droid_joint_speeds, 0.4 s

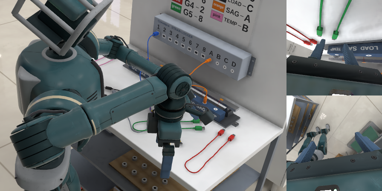R joints 7 123 20 109 -49 102 -153, 312 -366 412, 0 0 -100, 0 -100 0, 110. L joints 43 56 -59 106 -148 64 -122, 541 294 52, 61 6 -79, -9 100 0, 50. Torso joints 486. Base. Camera 171 -1109 1090, 9 82 -56, 100 -5 8

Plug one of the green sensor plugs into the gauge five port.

[0.00, 0.00, 0.00, 0.00, 0.00, 0.00, 0.00, 0.00, -0.01, -0.04, -0.03, -0.10, -0.01, -0.09, -0.05, 0.77, 0.000, 0.000, 0.000, 0.000]
